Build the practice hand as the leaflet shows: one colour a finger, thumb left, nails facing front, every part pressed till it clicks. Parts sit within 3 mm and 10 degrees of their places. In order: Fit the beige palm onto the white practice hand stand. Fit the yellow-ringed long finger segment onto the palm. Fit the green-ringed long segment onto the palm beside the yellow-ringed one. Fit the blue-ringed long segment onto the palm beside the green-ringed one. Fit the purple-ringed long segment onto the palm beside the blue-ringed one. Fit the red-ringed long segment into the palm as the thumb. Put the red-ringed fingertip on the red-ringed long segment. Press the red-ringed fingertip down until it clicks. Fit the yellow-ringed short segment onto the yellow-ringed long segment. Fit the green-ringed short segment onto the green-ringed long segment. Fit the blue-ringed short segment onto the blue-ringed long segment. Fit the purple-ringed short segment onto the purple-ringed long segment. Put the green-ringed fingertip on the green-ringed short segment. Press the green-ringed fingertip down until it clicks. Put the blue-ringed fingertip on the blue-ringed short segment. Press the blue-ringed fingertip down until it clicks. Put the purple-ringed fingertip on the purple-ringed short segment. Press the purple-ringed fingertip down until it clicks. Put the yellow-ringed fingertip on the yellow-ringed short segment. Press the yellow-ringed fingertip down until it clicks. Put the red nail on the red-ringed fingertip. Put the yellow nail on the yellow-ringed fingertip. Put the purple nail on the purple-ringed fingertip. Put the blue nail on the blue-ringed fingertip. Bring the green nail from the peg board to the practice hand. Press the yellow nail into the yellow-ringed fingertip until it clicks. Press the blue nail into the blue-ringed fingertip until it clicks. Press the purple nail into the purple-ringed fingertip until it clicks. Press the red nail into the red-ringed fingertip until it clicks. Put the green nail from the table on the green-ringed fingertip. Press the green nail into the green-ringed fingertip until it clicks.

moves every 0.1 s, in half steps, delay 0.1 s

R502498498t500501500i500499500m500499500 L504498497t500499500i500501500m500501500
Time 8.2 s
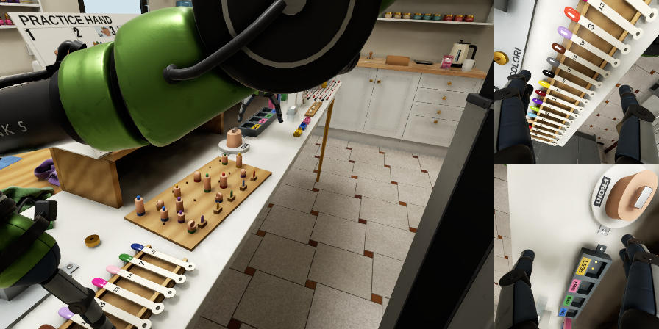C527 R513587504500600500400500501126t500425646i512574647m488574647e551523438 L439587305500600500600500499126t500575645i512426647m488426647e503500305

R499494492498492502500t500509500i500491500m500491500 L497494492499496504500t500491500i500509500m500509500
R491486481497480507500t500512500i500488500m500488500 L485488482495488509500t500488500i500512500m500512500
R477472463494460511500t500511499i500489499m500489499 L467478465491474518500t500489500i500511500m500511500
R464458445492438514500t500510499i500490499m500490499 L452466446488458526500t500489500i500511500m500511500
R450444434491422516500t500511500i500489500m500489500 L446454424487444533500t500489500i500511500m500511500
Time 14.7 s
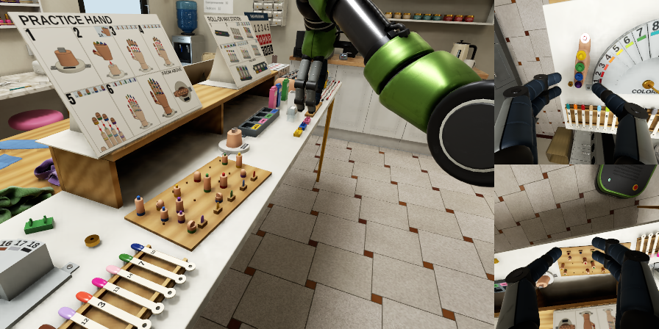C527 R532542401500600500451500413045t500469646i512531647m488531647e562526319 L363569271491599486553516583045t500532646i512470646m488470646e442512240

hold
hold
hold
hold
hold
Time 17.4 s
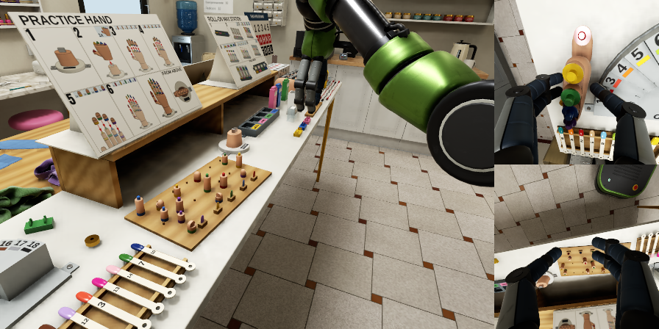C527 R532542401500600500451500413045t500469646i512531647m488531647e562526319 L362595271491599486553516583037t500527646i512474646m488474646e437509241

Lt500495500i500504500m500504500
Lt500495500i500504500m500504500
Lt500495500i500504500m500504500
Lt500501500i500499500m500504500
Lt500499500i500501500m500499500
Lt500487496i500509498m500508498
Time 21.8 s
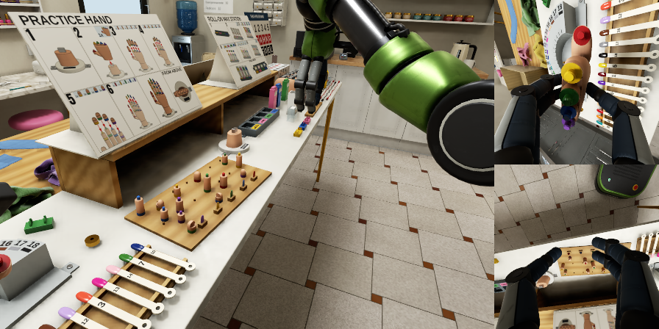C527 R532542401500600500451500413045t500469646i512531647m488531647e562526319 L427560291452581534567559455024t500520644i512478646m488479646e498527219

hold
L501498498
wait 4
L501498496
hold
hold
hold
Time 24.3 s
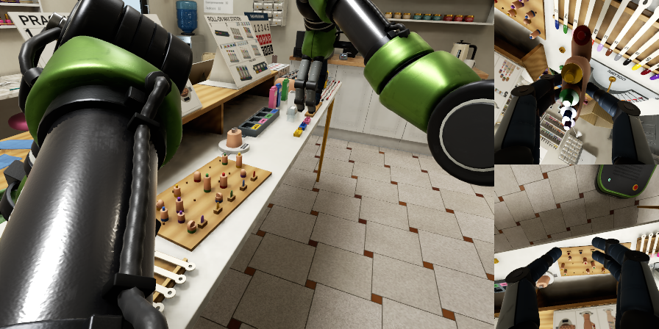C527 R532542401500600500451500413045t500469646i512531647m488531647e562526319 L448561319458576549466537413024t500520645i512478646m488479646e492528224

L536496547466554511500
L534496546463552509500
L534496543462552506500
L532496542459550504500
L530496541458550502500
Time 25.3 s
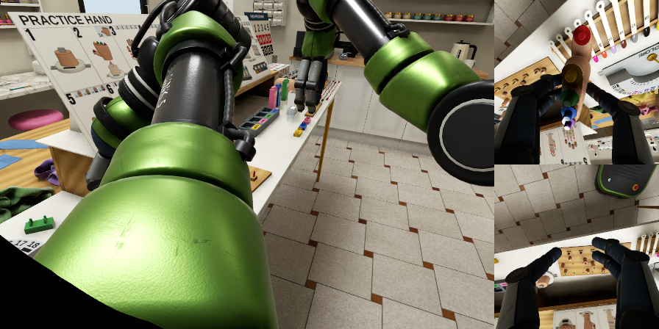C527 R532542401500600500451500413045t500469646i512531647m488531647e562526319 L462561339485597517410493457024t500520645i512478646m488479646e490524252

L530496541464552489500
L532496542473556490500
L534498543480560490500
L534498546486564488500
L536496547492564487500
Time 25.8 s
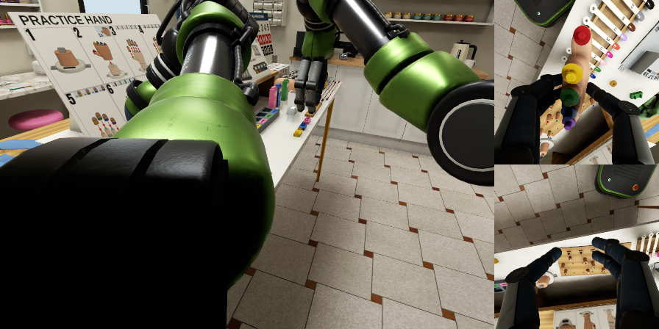C527 R533542401500600500451500413045t500469646i512531647m488531647e562526319 L468561347495600500400495496024t500520645i512478646m488479646e491521262

L536496547492564487500
L536498547493564486500
L536498547494564484500
L536496547497562483500
L533496545497558483500
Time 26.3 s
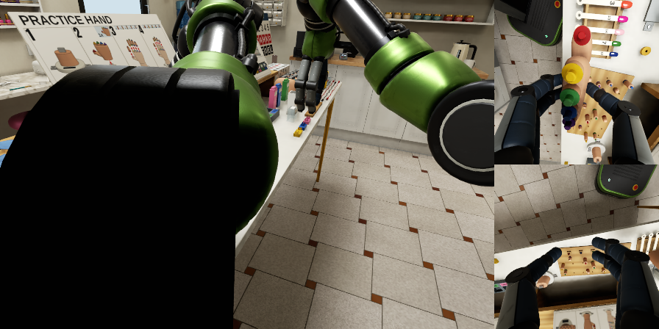C527 R533542401500600500451500413045t500469646i512531647m488531647e562526319 L477561358504600493410507544024t500520645i512478646m488479646e491518268

L529496540498554484500
L523498531499542487500
L516498520501530491500
L509498508
L503496502
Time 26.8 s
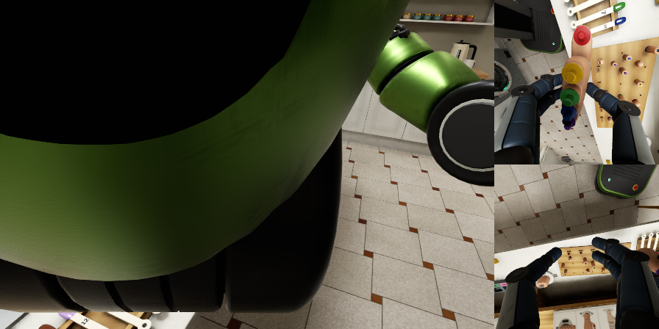C527 R533542401500600500451500413045t500469646i512531647m488531647e562526319 L482561366511599488432516572024t500520645i512478646m488479646e491515274

L501496498501502498500
Lm500525489
hold
hold
hold
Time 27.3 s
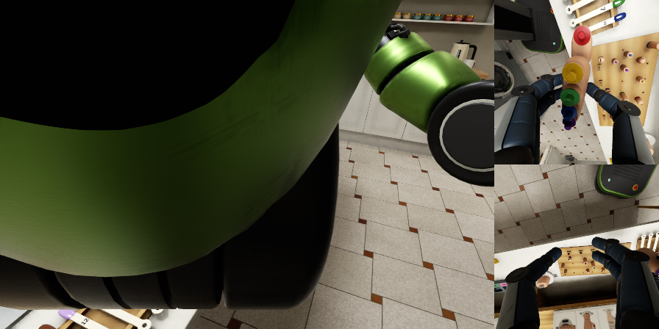C527 R533542401500600500451500413045t500469646i512531647m488531647e562526319 L483561367511599489433516572024t500520645i512479646m488480646e490515274

hold
hold
L499496494
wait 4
B501497501
B502492503
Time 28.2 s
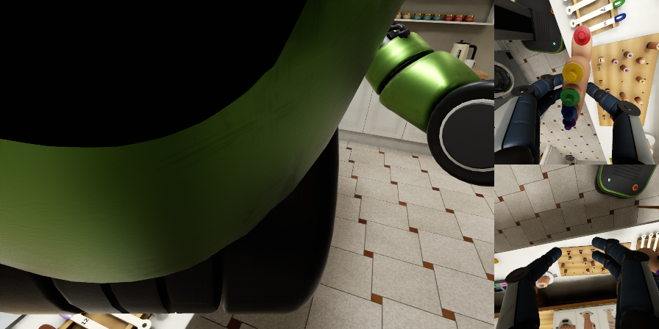C527 R532542401500600500451500413045t500469646i512531647m488531647e562526319 L482561366511599489433516572024t500520645i512479646m488480646e491515274

B503487505
L503498502499500502500 B504481507
B506475509
L504498501 B507470511
B508466512
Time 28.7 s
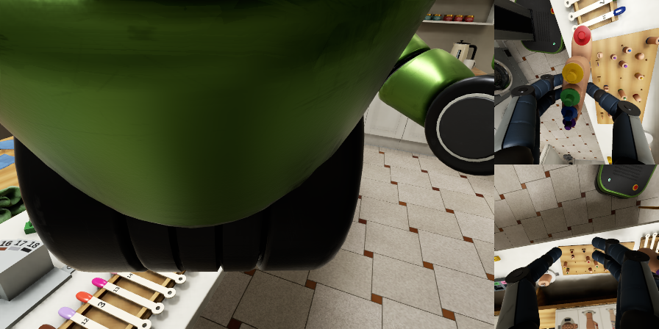C527 R534542409500600500453500412045t500469646i512531647m488531647e567526329 L485561373511599489431516571024t500520645i512479646m488480646e496515282

B509461514
B511456516
B512452518
B512449519
B513445520
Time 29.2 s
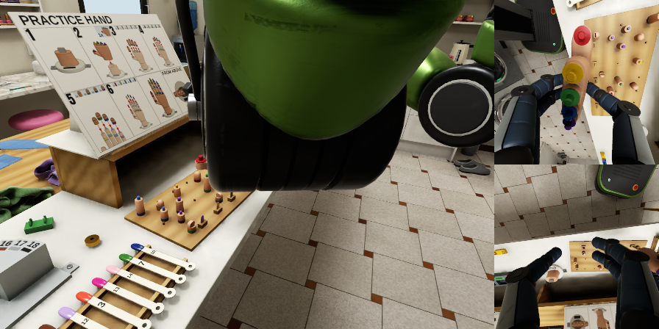C527 R537542425500600500458500409045t500469646i512531647m488531647e573526346 L490561386512599489427516567024t500520645i512479646m488480646e505515296

B514442521
B515440522
B515438522
B516436523
B516435524
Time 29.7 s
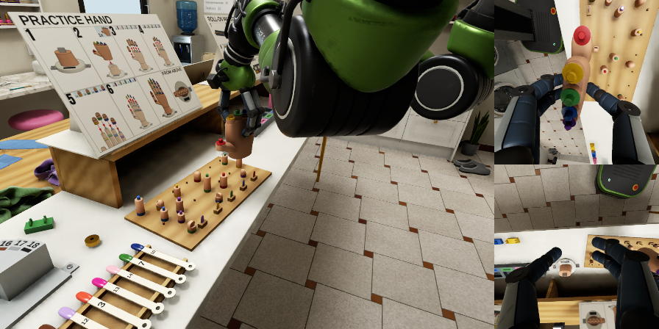C527 R541542454500600500466500406045t500469646i512531647m488531647e584526381 L497561411513599490422516560024t500520645i512479646m488480646e521515324

B516435524
B516435524
B516435524
B516436523
B515438522
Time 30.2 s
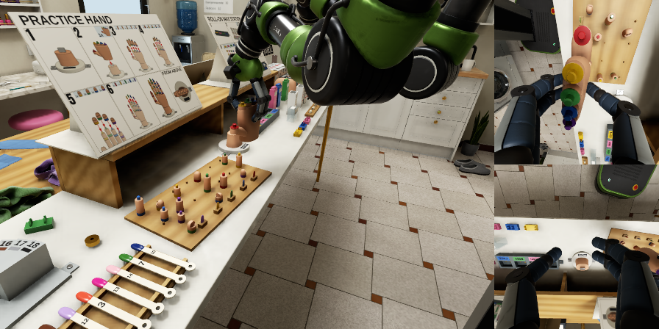C527 R542542480500600500473500404045t500469646i512531647m488531647e590526407 L502561434513599491417516554024t500520645i512479646m488480646e531515346

B515440522
B515442522
B514444521
B512447519
B511451517
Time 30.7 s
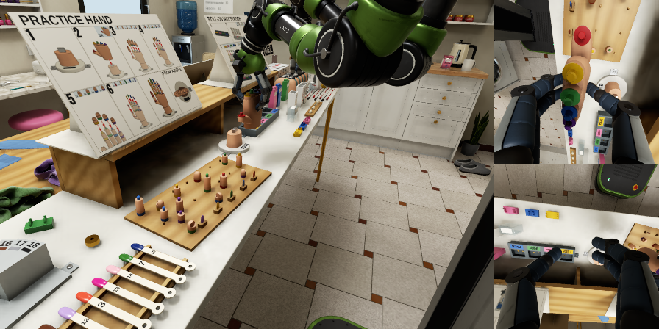C527 R540542509500600500482500402045t500469646i512531647m488531647e595526443 L504561460514599492413516546024t500520645i512479646m488480646e542515377

Lt500474489i500525489 B511455516
B510460515
B509464513
B507469511
B506474510
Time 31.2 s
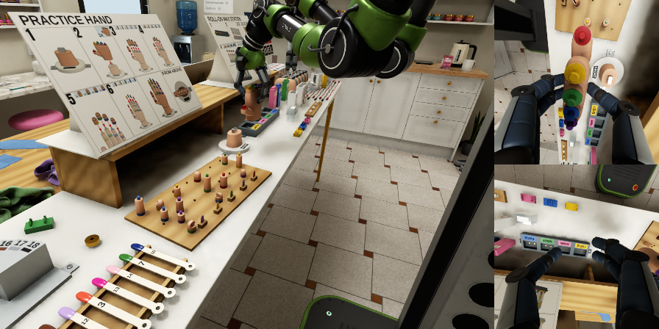C527 R538542527500600500487500401045t500469646i512531647m488531647e597526463 L505561476514599493411516542024t500521645i512479645m488481645e547515395

B505480508
B504485505
B502491503
hold
hold
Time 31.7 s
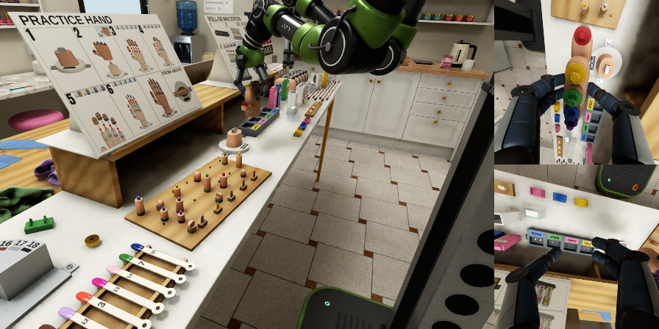C527 R537542534500600500489500401045t500469646i512531647m488531647e597526470 L505561482515599493410516540024t500521645i512479645m488481645e549515400

hold
hold
hold
hold
hold
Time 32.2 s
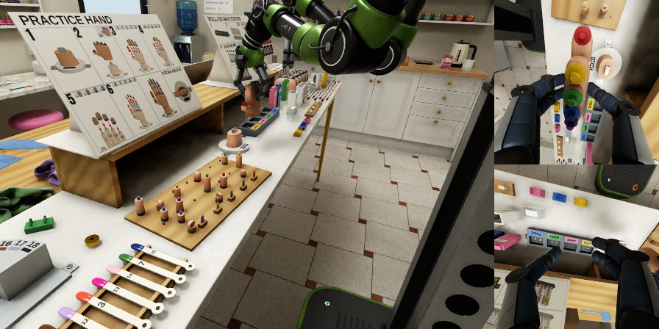C527 R537542533500600500490500401045t500469646i512531647m488531647e597526470 L505561482515599493410516540024t500521645i512479645m488481645e549515401

hold
L486506504501500502500
L470516513501498504500
L447530528502498506500
L433540537503496508500t500472487i500523490m500523490
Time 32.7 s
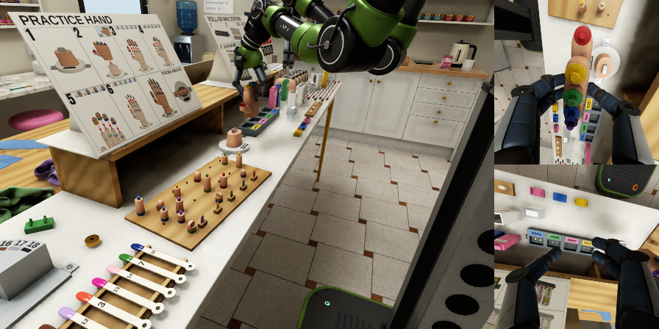C527 R537542534500600500490500401045t500469646i512531647m488531647e597526470 L503562483514599494409515540024t500521645i512479645m488481645e548514402

L438542536503498508500
L454540525502498506500
L476536511
L491530501
L499520496
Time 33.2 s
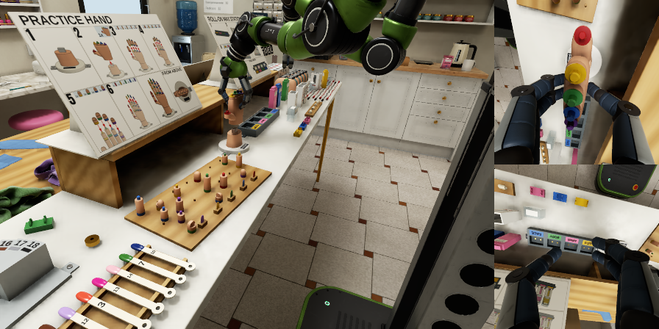C527 R537542534500600500490500401045t500469646i512531647m488531647e597526470 L491573490510599494408511538024t500521645i512479645m488481645e541507410

hold
L501500497501500502500
hold
hold
hold
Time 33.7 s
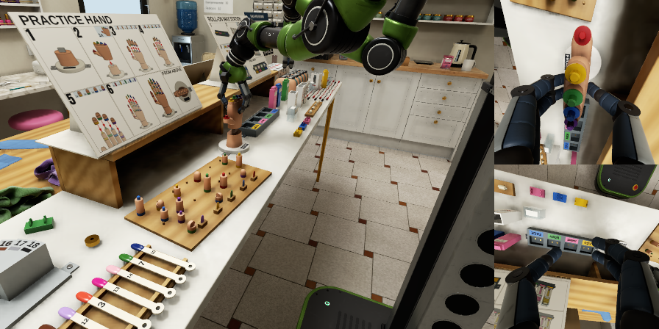C527 R537542534500600500490500401045t500469646i512531647m488531647e597526470 L491575490509599495408510538024t500521645i512479645m488481645e541507410

hold
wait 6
L502496499
L500496500
hold
hold
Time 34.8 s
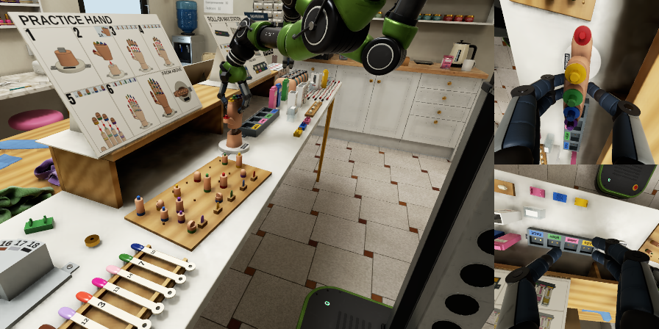C527 R537542534500600500490500401045t500469646i512531647m488531647e597526470 L491575491509599495408510538024t500521645i512479645m488481645e541507410

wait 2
L501498494
L503502493
L502504492501500502500
L500504493
L501506494
L502508496
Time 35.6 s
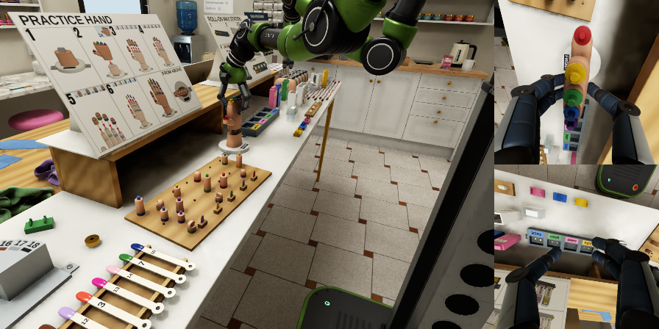C527 R537542534500600500490500401045t500469646i512531647m488531647e597526470 L490576490508600495408509538024t500521645i512479645m488481645e542507409

L502510496
L501508497
L501510497
L501508497
L501508497
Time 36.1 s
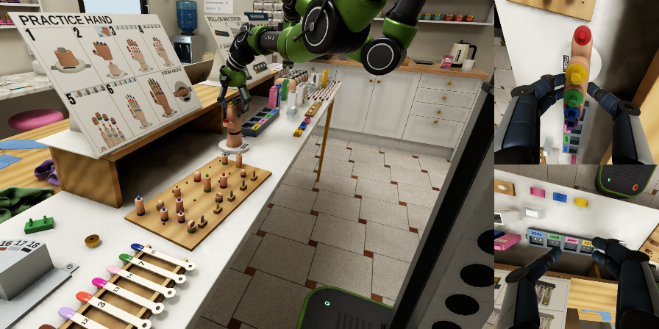C527 R537542534500600500490500401045t500469646i512531647m488531647e597526470 L491578490508600495408510538024t500521645i512479645m488481645e541507410

L501508497
hold
hold
hold
hold
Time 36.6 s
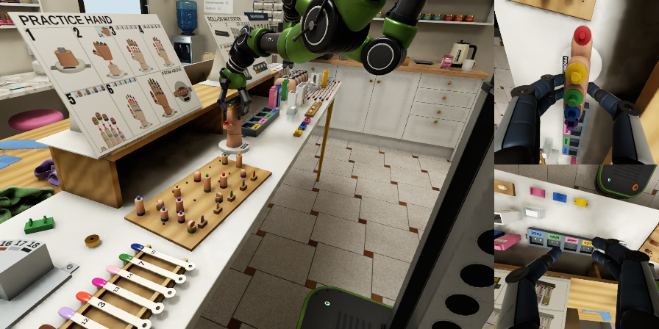C527 R537542534500600500490500401045t500469646i512531647m488531647e597526470 L490579490508600495408510538024t500521645i512479645m488481645e541507410

L502506499i500523492
L502510499
L502514496
L502518496
L502524496
L504526495
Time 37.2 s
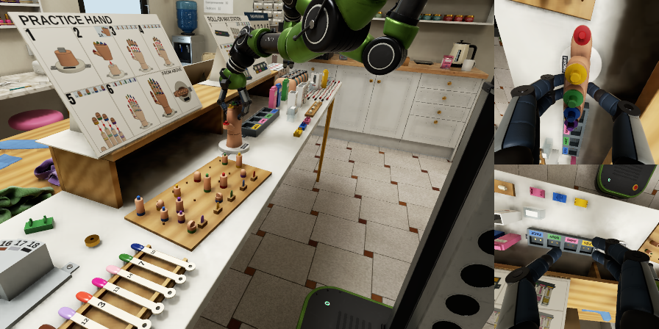C527 R537542533500600500490500401045t500469646i512531647m488531647e597526470 L490580490508600496408509538024t500521645i512479645m488480645e541506410

L504526495t500471485i500522492m500521492
hold
hold
hold
hold
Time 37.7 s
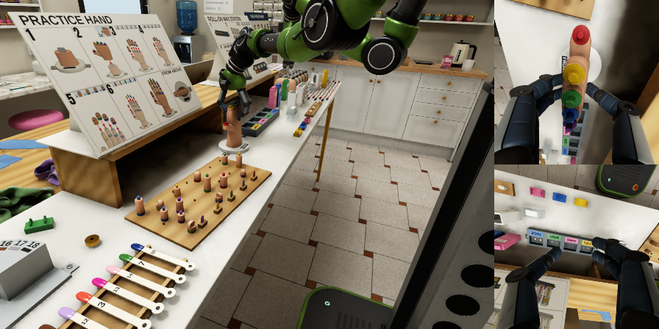C527 R537542533500600500490500401045t500469646i512531647m488531647e597526470 L490580490508600496408509538024t500519644i512478645m488479645e541506411

L505514497
L505506497t500479491i500518495m500518495
L505500497t500493498i500507499m500506499
L503498498t500501500i500499500m500499500
L503498498t500501500i500498500m500498500
L503494498t500502500i500497500m500497500
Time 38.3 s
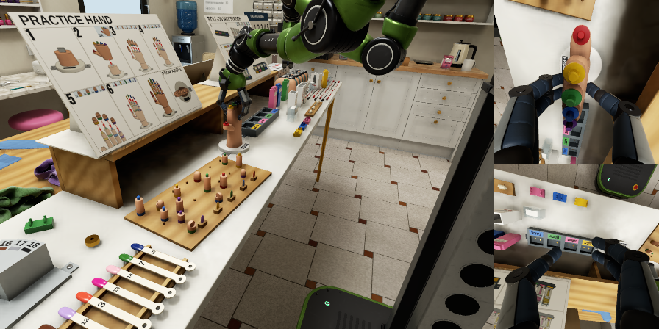C527 R537542534500600500490500401045t500469646i512531647m488531647e597526470 L490580490509600495408510538028t500522644i512475646m488477645e541507410

L505480497t500503500i500497500m500497500
L503458498t500509500i500494500m500494500
L502430496t500509501i500496501m500495501
L501410494500498500500t500506501i500497501m500496501
L503406479500494500500
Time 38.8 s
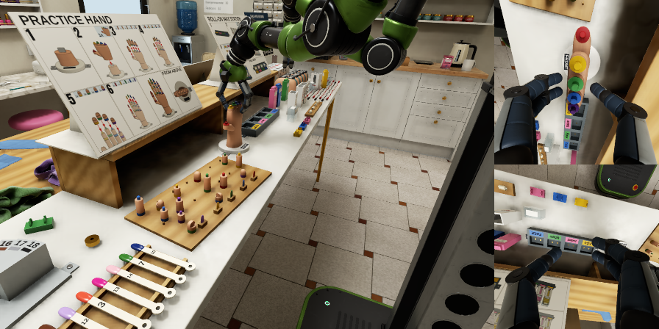C527 R537542534500600500490500401045t500469646i512531647m488531647e597526470 L491572490508600496408509538043t500530645i512470646m488471646e542508409

L505414461500488500500t500501500
L508438425499476503500
L511462394498466504500
L515480370498458504500
L515486363498456504500
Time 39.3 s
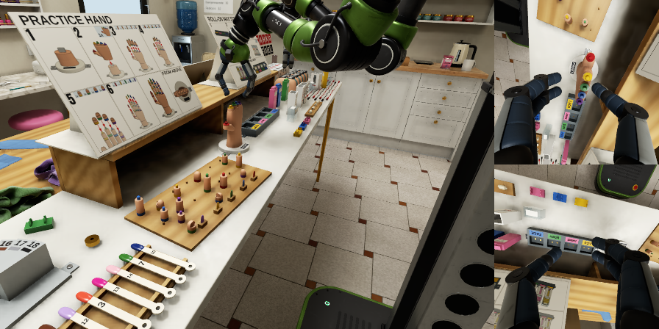C527 R537542534500600500490500401045t500469646i512531647m488531647e597526470 L492557477507600497403507523045t500532645i512469647m488470646e545514401

L515488360498454504500
L514490361498454504500
L515490363498454504500
L515488363498454504500
L515488363498454504500
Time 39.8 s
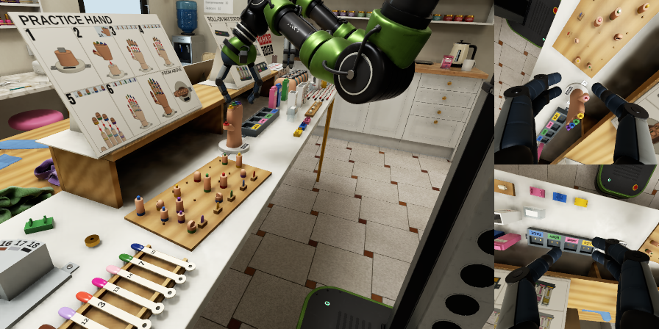C527 R537542534500600500490500401045t500469646i512531647m488531647e597526470 L495554444504600499401504486045t500532645i512469647m488470646e555525378

L515488363498454504500
L515488363498456504500
L513488364498456504500
L515490370499458503500
L512490381499460503500
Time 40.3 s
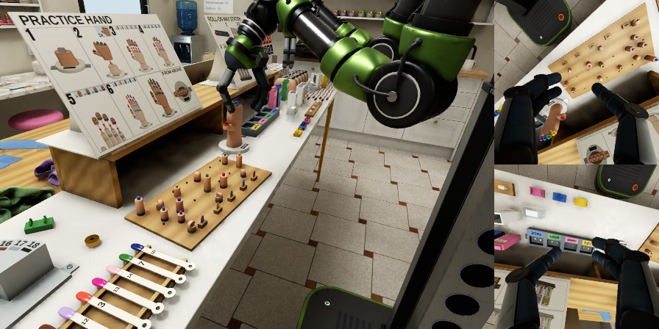C527 R537542534500600500490500401045t500469646i512531647m488531647e597526470 L498551418501600500410501457045t500532645i512469647m488470646e563527365

L512494406499468503500
L508494432499476503500
L505498463
hold
hold
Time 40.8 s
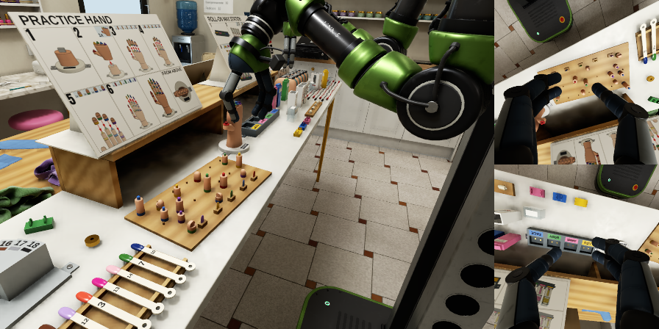C527 R537542533500600500490500401045t500469646i512531647m488531647e597526470 L499550401500600501420500440045t500532645i512469647m488470646e570528355

hold
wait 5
L502500499
hold
hold
L502510513500508500500t500495500i500505499m500504500
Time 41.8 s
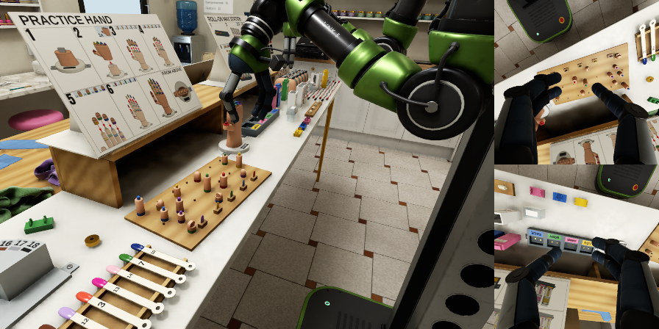C527 R537542534500600500490500401045t500469646i512531647m488531647e597526470 L499550401500600500420500440045t500532645i512469647m488470646e570528355

L500524529500516500500i500505499
L497542557500530500500t500495500i500505500m500504500
L496558577500542500500t500495500i500504500m500504500
L494568595500550500500t500496500i500504500m500504500
L494574603500554500500t500497500m500504500
